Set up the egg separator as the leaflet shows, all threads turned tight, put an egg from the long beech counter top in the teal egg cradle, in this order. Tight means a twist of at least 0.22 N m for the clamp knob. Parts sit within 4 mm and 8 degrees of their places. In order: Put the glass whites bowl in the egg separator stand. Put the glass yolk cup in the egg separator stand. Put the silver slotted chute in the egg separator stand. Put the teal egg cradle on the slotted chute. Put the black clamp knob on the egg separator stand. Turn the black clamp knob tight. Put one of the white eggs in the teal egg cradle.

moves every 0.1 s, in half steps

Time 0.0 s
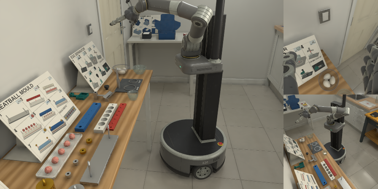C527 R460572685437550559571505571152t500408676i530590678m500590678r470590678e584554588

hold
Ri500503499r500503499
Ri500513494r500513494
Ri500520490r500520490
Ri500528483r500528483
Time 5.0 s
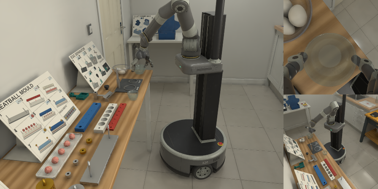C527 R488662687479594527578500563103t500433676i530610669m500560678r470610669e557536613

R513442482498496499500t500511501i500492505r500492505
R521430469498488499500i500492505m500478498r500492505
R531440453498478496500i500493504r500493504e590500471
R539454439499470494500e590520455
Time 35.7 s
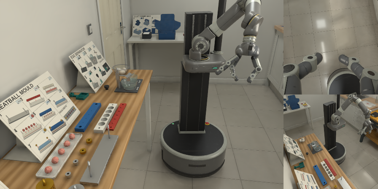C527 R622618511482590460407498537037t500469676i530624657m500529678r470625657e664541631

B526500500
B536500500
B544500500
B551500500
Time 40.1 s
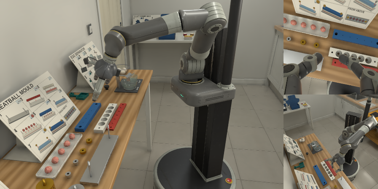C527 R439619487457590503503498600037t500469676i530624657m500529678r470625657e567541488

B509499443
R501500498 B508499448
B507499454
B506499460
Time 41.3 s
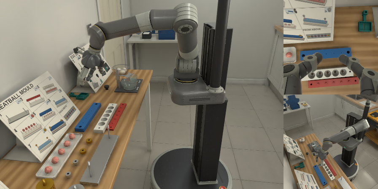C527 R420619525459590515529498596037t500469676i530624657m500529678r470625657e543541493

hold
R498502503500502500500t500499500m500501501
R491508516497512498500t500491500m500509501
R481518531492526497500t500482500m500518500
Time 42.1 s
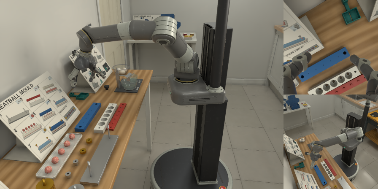C527 R410629543475595520572505569093t500441676i530624657m500557679r470625657e521552491

R451546584488568493500
R449548584492568494500
R450548582495568494500
R453546582496568495500
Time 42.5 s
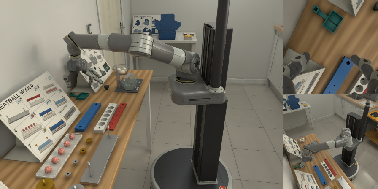C527 R399639561492597523598503522096t500439676i530624657m500558679r470625657e495568499

R453544582500566497500
R456542574501560498500
R464540561501548498500
R475538546501536498500
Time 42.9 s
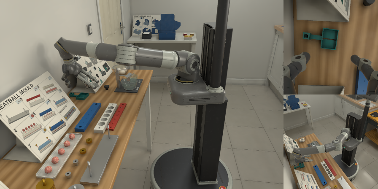C527 R390649577506597525598499478096t500439676i530624657m500558679r470625657e477584516

R488534526502518501500
R496528509502504501500
R500514500
hold
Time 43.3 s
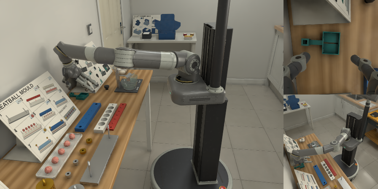C527 R389654579507597525596500473096t500439676i530624657m500558679r470625657e474589520

hold
hold
hold
hold
R502516504t500509500m500493500
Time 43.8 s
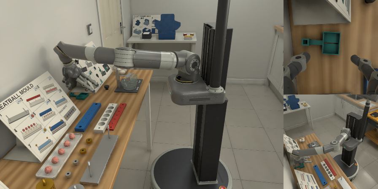C527 R389654579507597525596500474096t500439676i530624657m500558679r470625657e474588519

R504534505t500513500m500489500
R502544507m500489500
R502544507m500489500
R502542507t500511500m500488500
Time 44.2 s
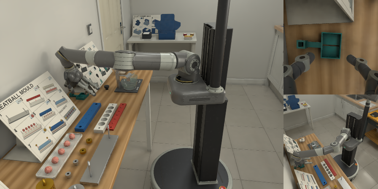C527 R390662580507597525596500474073t500451676i530624657m500547679r470625657e473592519

R502538504t500511500m500488500e496526495
R502532504t500512499m500494499
R502522504t500505499m500494499
R500512503t500501499m500497499
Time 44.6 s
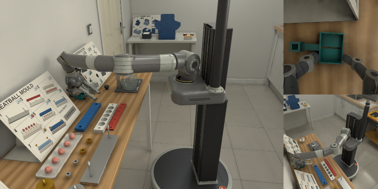C527 R390669581507596525596500474054t500461676i530624657m500538678r470625657e473597518

Rt500506498i500497503m500486497r500498502
R500502500t500515497i500493506m500475494r500494505
Rt500523494i500493506m500465488r500492506
Rt500522494i500492506m500467489r500492506
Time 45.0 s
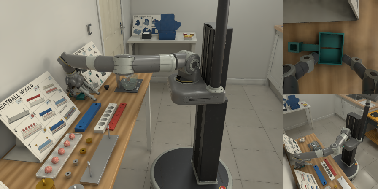C527 R390670581507597525596500474051t500461675i530619662m500535678r470619661e473597518

Rt500521495i500492506m500469490r500492506
R500496500t500519495i500492506m500472491r500492505
R500482497t500518496i500492505m500473492r500492505
R501464496t500517496i500492505r500492505
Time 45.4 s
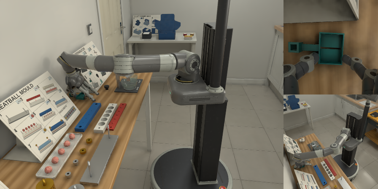C527 R390668581507597525596500474051t500461675i530610669m500535678r470609668e473596518

R508442493i500492505m500474492r500492505
R519428495i500492504m500474493r500492505
R547430498i500494503r500492504
R572440502500498500500t500516496i500496502m500475493r500493504
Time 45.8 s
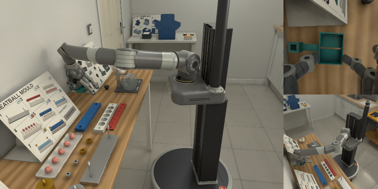C527 R395654580506597525597500474051t500461675i530600674m500535678r470600674e477587514

R584444501i500495502r500494503
R588446504501498498500
R589450505500498497500e552454459
R589456505500498497500
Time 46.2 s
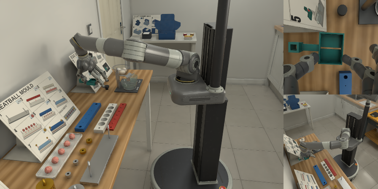C527 R415643581505597525597501476051t500461675i530595676m500535678r470595676e489575503

R592466507500498497500
R597478508500496497500
R600488511501496498500
R599490515502496497500
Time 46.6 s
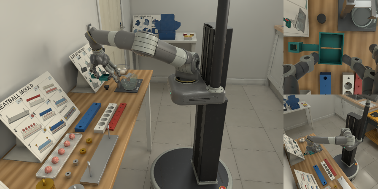C527 R436637583504597525598501479051t500461675i530595676m500535678r470595676e502566495

R595482520501496496500
R589472528500496497500
R570460541501494498500
R546452548501494498500
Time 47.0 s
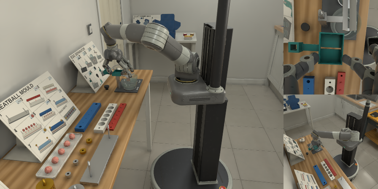C527 R455631589503597525599501484051t500461675i530595676m500535678r470595676e512557493

R530460550500496497500
R523474545501498498500
R521490531501498498500
R519502517
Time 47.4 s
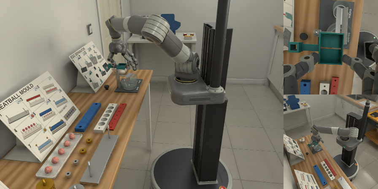C527 R460625598503597525599500486051t500461675i530595676m500535678r470595676e512551498

R511504508
hold
R500498500
hold
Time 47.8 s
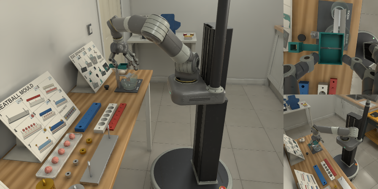C527 R462626599504597525599500486051t500461675i530595676m500535678r470595676e512551499

hold
hold
R516502515
R531506529
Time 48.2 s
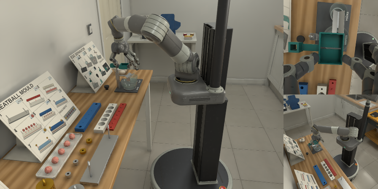C527 R465626601504597525599500486051t500461675i530595676m500535678r470595676e512551499

R536506532
R533508530
R521514519
R510522507
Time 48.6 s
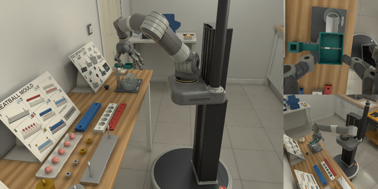C527 R470629607503597525599500486051t500461675i530595676m500535678r470595676e512549502

R502524501
R500526500
R500526500
R502524501
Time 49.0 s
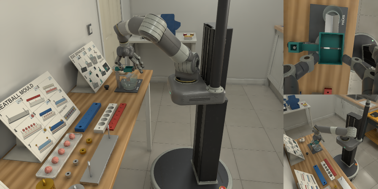C527 R470635607504597525599500486051t500461675i530595676m500535678r470595676e509551501

R500522500
R500520500
R500512500
hold
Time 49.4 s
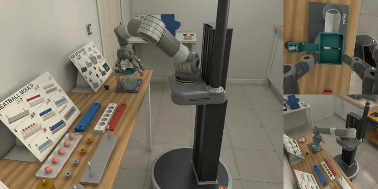C527 R470638607504597525599500486051t500461675i530595676m500535678r470595676e508552501

hold
Rt500512498m500481495
Rt500504499m500493499
Rt500499500m500501500
Rt500498500m500502500
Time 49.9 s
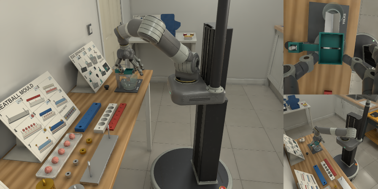C527 R470638607504597525599500486054t500460675i530595676m500537678r470595676e508552501

Rt500497500m500503500
Rt500496500m500503500
Rt500493500i500514492m500507500r500515492
Ri500517491m500506500r500517491
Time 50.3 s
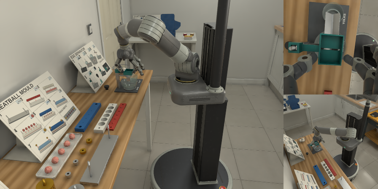C527 R470638607504597525599500486064t500455675i530601673m500542678r470602673e508552501

Rt500497500i500517490r500517490
Ri500514490r500514490
Ri500513490r500512491
Rr500510492
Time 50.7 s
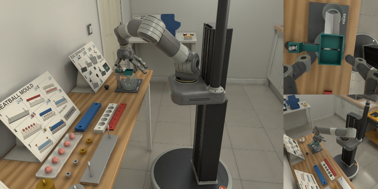C527 R470638607504597525599500486068t500453675i530618662m500545678r470618663e508552501

Ri500506495r500506495
Ri500503498r500503497
hold
R500498500t500497500m500503500
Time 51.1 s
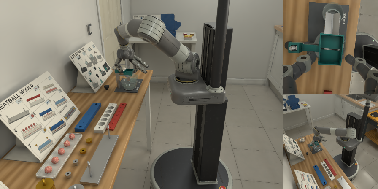C527 R470638607504597525599500486068t500453675i530625657m500545678r470622659e508552501

R500482500r500503497
R499462502500498500500
R490444503498488499500
R481430505495476496500e527450533
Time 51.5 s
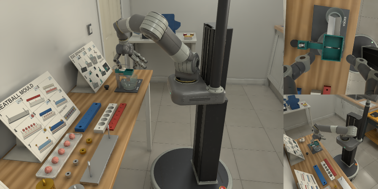C527 R469628607503597525600499493073t500451675i530625657m500547678r470622660e511549502

R464428511492460491500r500504496e528434559
R450434512490444487500
R443450515488438489500
R443468515487436490500
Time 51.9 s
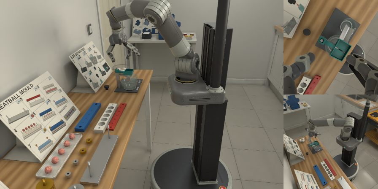C527 R458615609502598518593492535073t500451675i530625657m500547678r470622660e516535517

R445486513489436492500
R443496512489436492500
R443502512489436494500
R445508513490436497500
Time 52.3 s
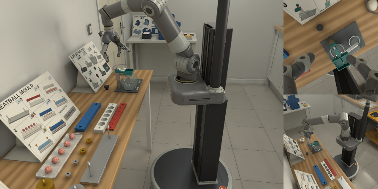C527 R445615612502599510564491577073t500451675i530625657m500547678r470622660e514529535

R448532513488438499500
R450562512490444500500
R457584510493454500500
R468594506494462501500
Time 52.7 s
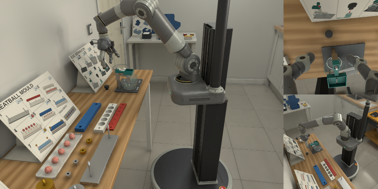C527 R435629614501600503527496596073t500451675i530625657m500547678r470622660e504533545

R474592505496468502500
R478584506496472502500
R484574505496478502500
R488562503498486503500
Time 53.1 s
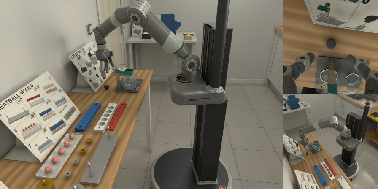C527 R430646615501600500507500600073t500451675i530625657m500547678r470622660e495539550

R494546501500494503500
R500532500
R503516500
hold
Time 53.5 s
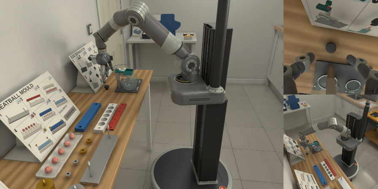C527 R430652615500600500505500600073t500451675i530625657m500547678r470622660e492542551

hold
R500500500500500500500
R499502502t500504500m500496500r500503497
R499516502t500512500m500488500e488512496
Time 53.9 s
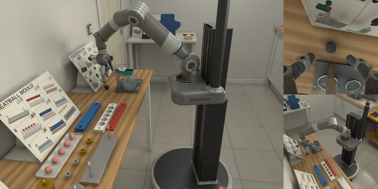C527 R430652616500600500505500600070t500452675i530625657m500546678r470621660e492542551

R497534500m500488500
R497544500t500512500m500488500
R498544503t500512500m500488500
R499540502t500511500m500488500
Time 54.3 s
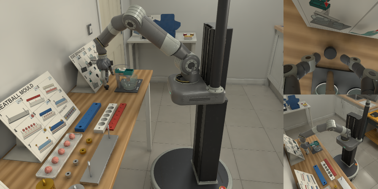C527 R429662616500600500505500600041t500466676i530625657m500531678r470621660e488546551

R498538499t500504500m500499500
R500530500t500506499i500499501m500490497r500502498
R500522500t500503500i500500499m500496500r500504496
R500512500t500504500r500504496
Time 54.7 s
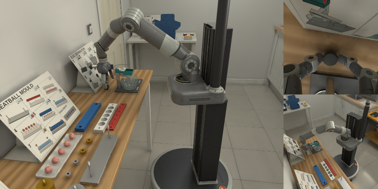C527 R429668616500600500505500600031t500471675i530623659m500525678r470620661e486549552

Rt500506499i500499500m500492498r500503497
Rt500514496i500498501m500479492r500499500
Rt500519493i500496503m500470487r500496503
Rt500517494i500495504m500474489r500494504
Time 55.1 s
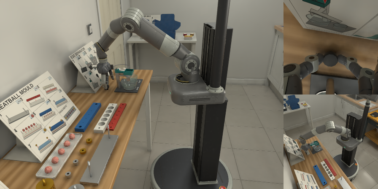C527 R429668616500600500505500600028t500473675i530614666m500524677r470614666e485549552

Rt500518494i500496503m500474490r500496503
R501498498t500516495i500497502r500498502
R501482498m500475491r500499500
R500460500i500499500m500476491
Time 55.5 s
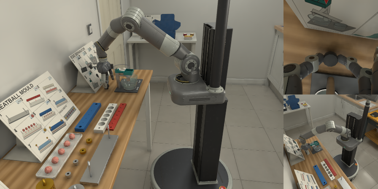C527 R429665616500600500505500600028t500473675i530607671m500524678r470608670e486548552

R502434501500492500500t500515495i500501499r500498501
R504416501500482500500r500494503
R507412500500466500500m500477491r500493504
R511416498498452499500
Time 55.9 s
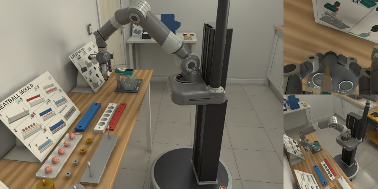C527 R430647616499600500486500599029t500473675i530603673m500524678r470602673e494540552

R513420500500446497500r500495503
R513422500500444497500r500496502
R513428500498446499500
R513436500500446500500
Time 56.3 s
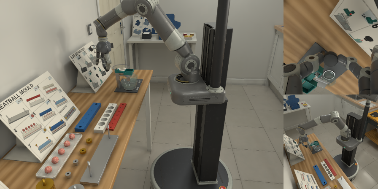C527 R433631616499600500446500584029t500473675i530603673m500524678r470598675e505531556

R513448500500446500500
R513462500500446497500r500498500
R513478500500446497500
R513488500498446499500e515490507
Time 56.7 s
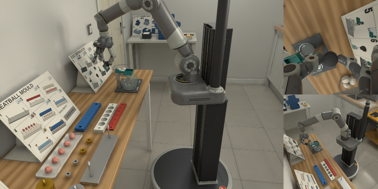C527 R436623615500600500416500555029t500473675i530603673m500524678r470595676e512526559

R514494498498446499500
R514500498500446500500
R513500500500446500500
R513498500500446500500
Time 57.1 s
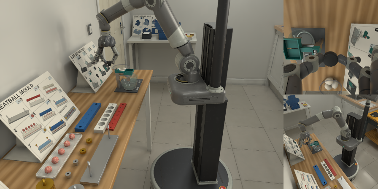C527 R439623615500600500402500520029t500473675i530603673m500524678r470595676e516524561

R513500500501448498500
R513500500501448498500
R513500500500446500500
R514500501500446500500
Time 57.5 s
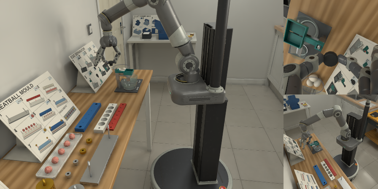C527 R442623615500600500402500478029t500473675i530603673m500524678r470595676e520523563

R513500500500446500500
R513498500500446500500
R514496498498446499500
R514496498498448499500
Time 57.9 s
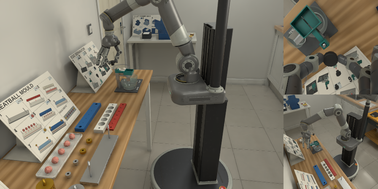C527 R445623615500600500420500440029t500473675i530603673m500524678r470595676e523521565

R513496500500448500500
R513492500500446500500
R513490500500446500500
R513490500500446500500
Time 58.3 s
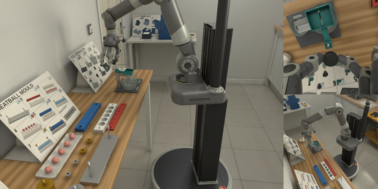C527 R448621615500600500452500412029t500473675i530603673m500524678r470595676e527520566

R513490500500448500500
R513490500500454500500
R508498499500460500500
R506508499500470500500
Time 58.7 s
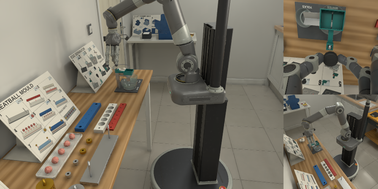C527 R450620615500600500489500401029t500473675i530603673m500524678r470595676e530519567

R504518501500484500500
R503524500
R500516500
R498506499500500500500
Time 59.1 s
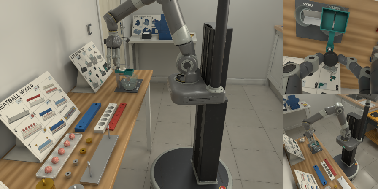C527 R451624615500600500494500400029t500473675i530603673m500524678r470595676e530519567

R500500500
hold
R502502501
R505510504
R506518505
